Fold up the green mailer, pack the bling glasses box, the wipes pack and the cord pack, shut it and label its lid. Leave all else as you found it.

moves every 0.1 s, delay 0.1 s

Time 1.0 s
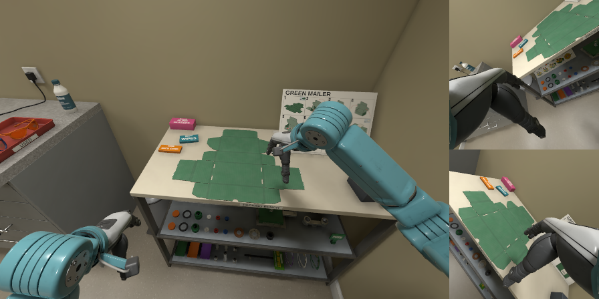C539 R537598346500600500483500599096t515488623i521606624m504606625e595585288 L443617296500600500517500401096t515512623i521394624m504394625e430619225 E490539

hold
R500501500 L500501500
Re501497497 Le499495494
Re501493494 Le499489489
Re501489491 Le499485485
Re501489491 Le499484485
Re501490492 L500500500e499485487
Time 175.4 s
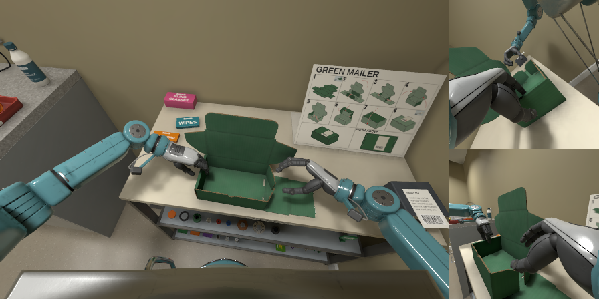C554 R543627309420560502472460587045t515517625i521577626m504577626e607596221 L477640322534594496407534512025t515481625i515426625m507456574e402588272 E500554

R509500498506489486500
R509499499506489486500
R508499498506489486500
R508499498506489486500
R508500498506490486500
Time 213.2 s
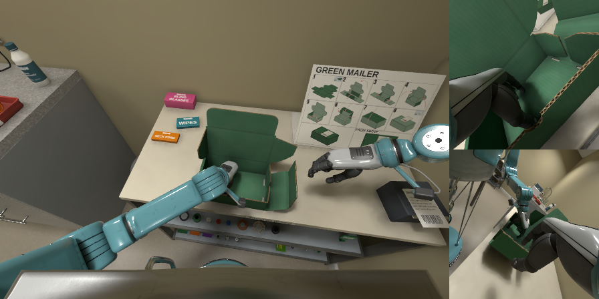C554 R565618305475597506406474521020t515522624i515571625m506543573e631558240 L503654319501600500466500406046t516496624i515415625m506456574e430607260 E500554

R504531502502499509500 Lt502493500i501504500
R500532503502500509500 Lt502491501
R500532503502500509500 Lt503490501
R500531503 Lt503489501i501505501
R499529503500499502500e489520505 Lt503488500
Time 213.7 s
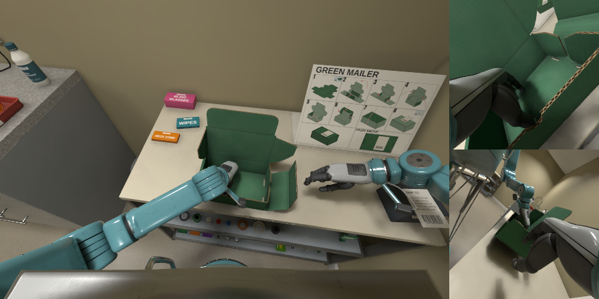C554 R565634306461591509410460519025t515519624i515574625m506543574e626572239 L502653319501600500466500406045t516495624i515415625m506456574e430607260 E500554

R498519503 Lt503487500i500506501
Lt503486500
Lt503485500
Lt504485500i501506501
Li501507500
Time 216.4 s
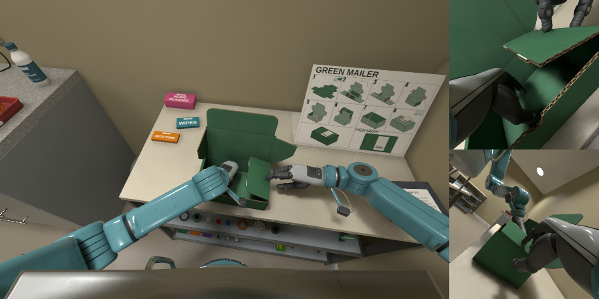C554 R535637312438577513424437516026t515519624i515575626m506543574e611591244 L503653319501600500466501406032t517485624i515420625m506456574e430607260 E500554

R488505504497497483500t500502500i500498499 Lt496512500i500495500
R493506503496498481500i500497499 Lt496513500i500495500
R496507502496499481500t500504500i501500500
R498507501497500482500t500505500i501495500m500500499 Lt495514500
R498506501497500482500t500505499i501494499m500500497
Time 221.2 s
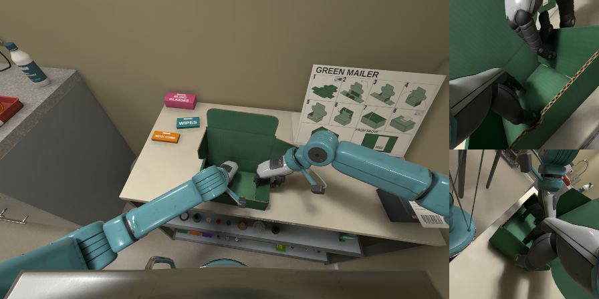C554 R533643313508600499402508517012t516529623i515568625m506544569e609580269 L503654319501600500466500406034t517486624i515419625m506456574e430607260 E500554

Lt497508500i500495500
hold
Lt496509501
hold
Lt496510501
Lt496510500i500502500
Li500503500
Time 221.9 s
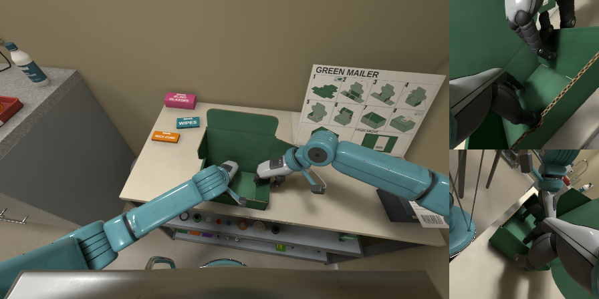C554 R533643313508600499402508517012t516529623i515568625m506544569e609580269 L503653319501600500466500406037t517487625i515414625m506456574e430607260 E500554

Lt496511500
hold
R504504500500501503500 Li500502500
R505504500501501508500 Lt496512499
R506503499502502511500
R507503499502502513500t500502500i501494499
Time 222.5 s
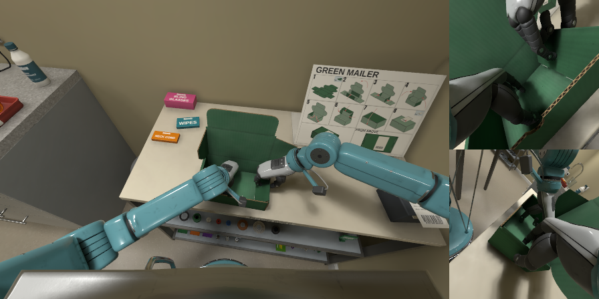C554 R533643313500600501402500518012t516529623i515568625m506544569e611580265 L503653319501600500466500406036t517487624i515417625m506456574e430607260 E500554

R507504499502502513500m500499500
R507504499502502513500t500502500
R507507500501502509500 Li500501501
R505512500500501503500i500494499
R503516500499500498500
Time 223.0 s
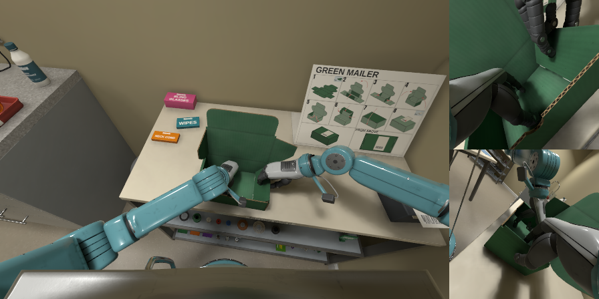C554 R533642313481598505404480521010t516532623i516568625m506544568e614581260 L503654319501600500466501406039t516490624i515417626m506456574e430607260 E500554

R503519500498500495500 Lt497507500
R504520499496500492500t500502500i501494499 Lt498505500
R504522499496500490500t500504500i501494499 Lt499503501
R504523499496500490500t500506499i501493498m500499506 Lt499503500i499503499
R505523499495500492500t500507498i500492498m500499507 Lt499502500i499504499
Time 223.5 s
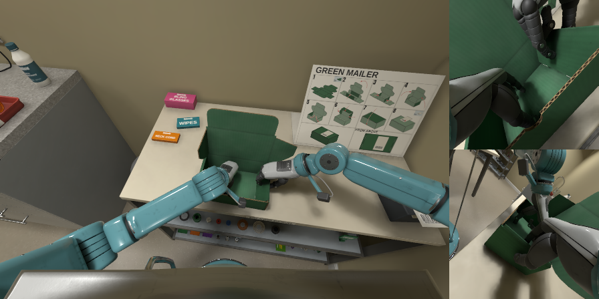C554 R533644314492600505403491520008t516531624i516563625m506545561e612581264 L503654319501600501466501406042t515492624i515416626m506456574e430607260 E500554

R505524499495501493500t500509498i500492498m500499507 Lt500502500
R506525499496501494500t501510497i501493498 Lt500501501
R506524498496500496500t500511497i501494498
R507522498t501513496i501494498m500500507 Lt501500500i501503500
R507521498496500500500t501514496i501494498 Lt501500500
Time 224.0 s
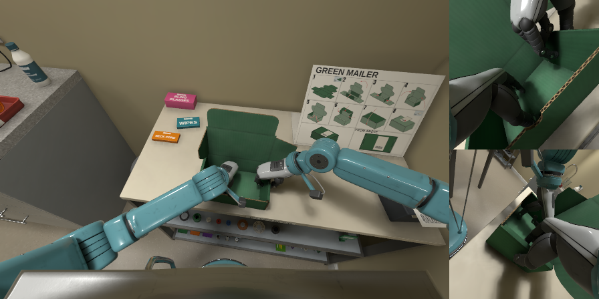C554 R532646314502600503402502521005t516530624i517556623m507544559e610581267 L503654319501600500466500406040t516491624i514418625m506456574e430607261 E500554

Rt501515496i501494498
Rt501516496i501493498m499499507 Lt501499501i501501501
Rt501517495m499499506 Lt501498501
Rt501518494i501493497
Rt501519494i501493497m500500506
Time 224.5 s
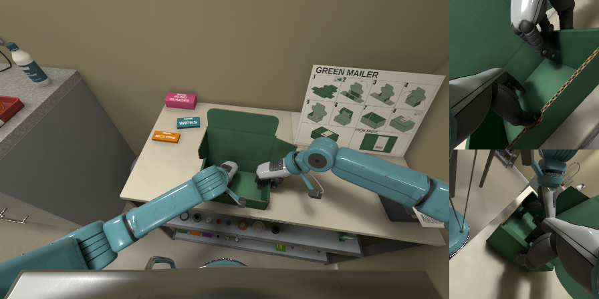C554 R532646314503600503402503521004t515530624i517553622m507545559e609582267 L503654319501600500466501406039t516491624i515418626m506456574e430607260 E500554

Rt502520493i502492496m500500505 Lt500498500
Rt502521493i502492496 Li500501500
Rt502522492i502492496 Lt501497500
Rt502523492i501492497
Rt502524491i501492496m499500504 Lt501496500i500501500
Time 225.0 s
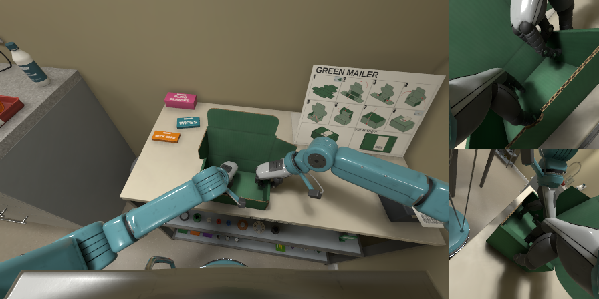C554 R532646314504600503402503521002t516530624i518550621m507545559e609582268 L503654319501600500466501406039t516491624i515418626m506456574e430607260 E500554

Ri501492496
Li501501500
R508518498t502526490i501491495
R508510497497500504500t503527489i502490494 Lt501496501i501501500
R508501497497500505500t503528489i502489494m500499503
R507497498498500506500t503530488i501485493 Lt500495500
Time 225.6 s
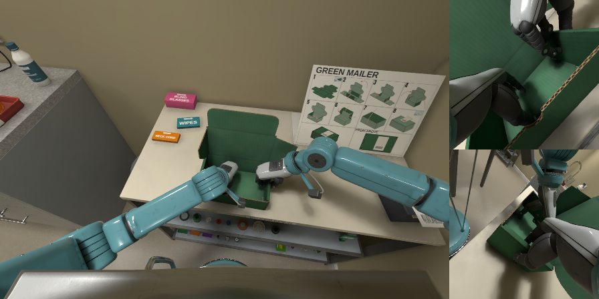C554 R533645313504600502402503521001t515532623i522550621m506546561e610581266 L503653319501600500466500406039t517491624i515418625m506456574e430607260 E500554

R505495499499501507500i496485493
R503496499i496483491 Lt500494500i499499500
R501499500t504527489i502477487 Lt501494500
R500506501499500501500i503475487
R500513501499500500500 Li499500500
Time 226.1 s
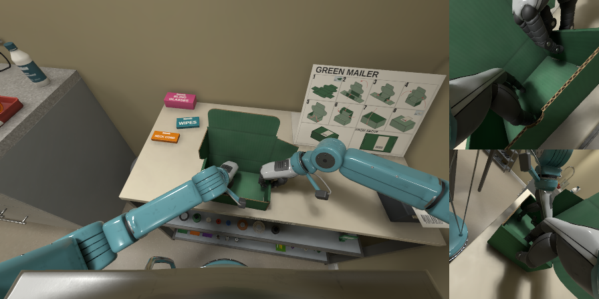C554 R534644312498600501402498521000t514536623i518553623m506546561e611580264 L503653319501600500466500406038t517489624i516417625m506456574e430607260 E500554

R500519501499500498500
R501523500t505530487i504480489 Li499501500
R502523500
R502522499498499499500 Lt500497501i499502500
hold
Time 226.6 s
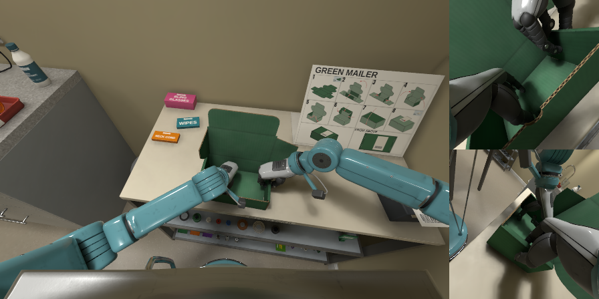C554 R533645314500600502402499522000t514533624i517550622m507545558e610581266 L503654319501600500466500406037t517487624i515416625m506456574e430607261 E500554

Lt500498501
R503521499 Li500502500
hold
Lt500499500
Lt499499500
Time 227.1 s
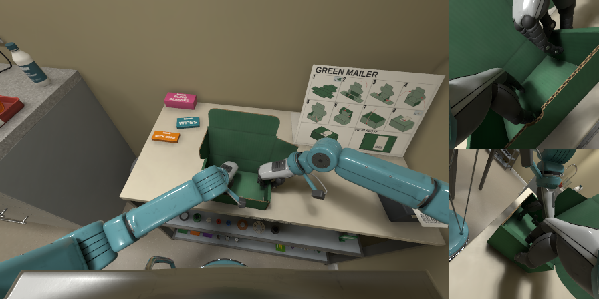C554 R533646314501600502402500521000t514532624i517550622m507545558e610581266 L503654319501600499466500406036t517488625i514417625m506456574e430607261 E500554

Rt503523492i502487494m500500502 Li501502500
R503519499t501507498i501496498m500500501 Lt499499500
R503516499t500499500i499500500
R504508499i496502500 Lt499499500i501501501
R504500499t500500499i498503500m500500502 Lt498499500
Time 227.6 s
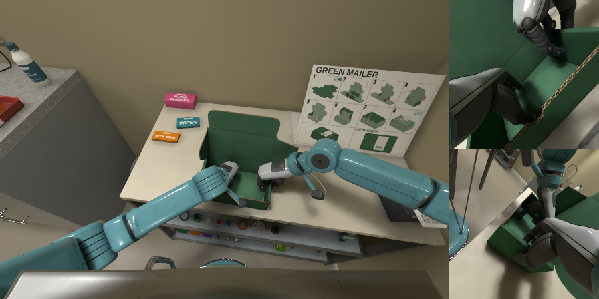C554 R533646313501600502402500521004t514529625i519550622m507545557e610581266 L503653319501600500466500406037t517489624i515418625m506456574e430607260 E500554

R504496499t500500499i499503500
R502492500t500497500i499504501m500499502
R500487500t500493500i497513501m500499506 Li500499500
R499482501t501497501i497513502m500498510e505490503 Lt497498500i500498500
R499476501t501494500i498515501m500499508
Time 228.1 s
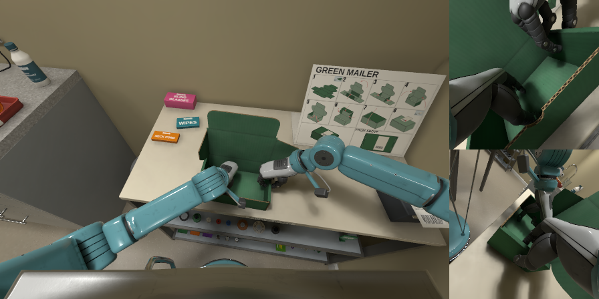C554 R534641312500600500402500521013t514525624i516562624m507544563e612579266 L503653319501600501466501406038t517490624i515419626m506456574e430607260 E500554

R500474501500502500500t501498500i500506501 Li500498500
R499481501500508501500t500493500i500508501m500500502 Li500497500
R500491501499514501500t500491500i500509501m499500505 Lt497498501
R501497501499517501500 Li501497500
R500498500499518501500m500501504 Li501497500
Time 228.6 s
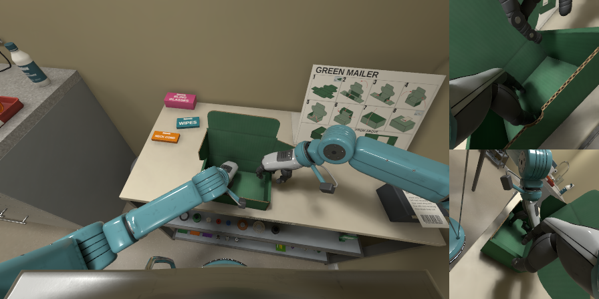C554 R533632313500600500406500534029t515517624i515578626m506543572e615576264 L503654319501600500466501406037t517489624i515418625m506456574e430607260 E500554

R500498500499519501500 Lt497498500i501497500
R500499501499520501500
R501499501499520502500
R501498501499519502500
R501499500499519501500 Li500498500
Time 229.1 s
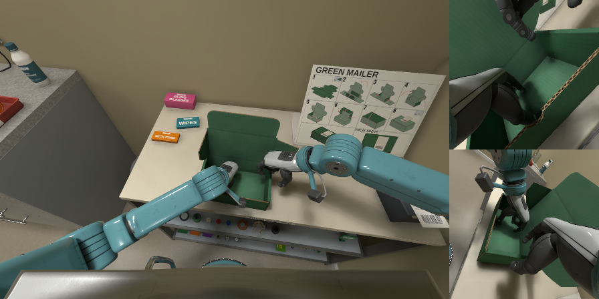C554 R534630312497600499424498565033t515514624i515580626m506544574e615579259 L503654319501600500466500406038t517489625i515417625m506456574e430607260 E500554

R500499500499519501500
R500499500499519501500
R500499501499519501500
R500499501499519501500 Lt497499500
R500499500499519501500
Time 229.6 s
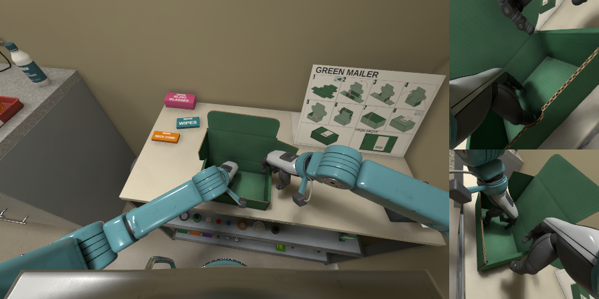C554 R534629312494600499451498587033t515514624i515580626m506544574e612585256 L503654319501600500466500406038t516489624i515417625m506456574e430607260 E500554

R501500500499519501500
R501501501499519501500
R500502501499519501500
R500502501499519501500
R500503501500519501500 Lt496499500
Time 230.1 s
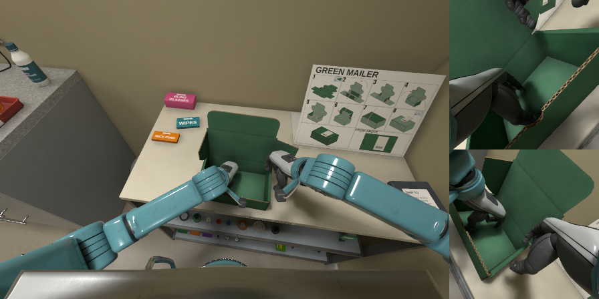C554 R534629312491600500484499599033t515514624i515580626m506544574e606592254 L503654319501600500466500406038t516489624i515417625m506456574e430607260 E500554

R500503501499519501500e485513500
R500503501499519501500
R500503501499517500500
R500503500499511500500
R500501501500504500500
